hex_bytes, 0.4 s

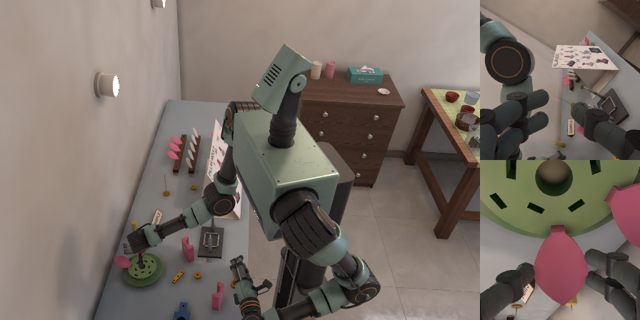R -338 1325 1025, -17 83 53, -96 -3 -27, 45, tips 0 -32 145, 12 31 146, -12 30 147. L 57 1095 793, -16 8 98, 48 88 1, 20, tips 0 19 145, 12 -18 147, -12 -18 146. Base. Camera 2192, 3 64 77, 100 -5 0

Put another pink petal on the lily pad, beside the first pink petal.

80B7FC816800800800C19800800800800800800800800800800800800800800800D75800800800800800800800800800800800800
